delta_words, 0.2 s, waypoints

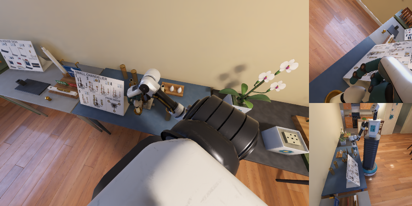R -121 562 367, -1 100 0, -100 -1 1, 11, tips -4 28 124, 33 64 126, 6 45 69, -10 42 62, -21 41 56. Base. Head -44 57. Camera 1547, 0 84 54, 100 0 0

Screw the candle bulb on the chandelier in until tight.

R right 0 tipright 1 close 11t513511500i493486497m500500499l500500500 B501500500
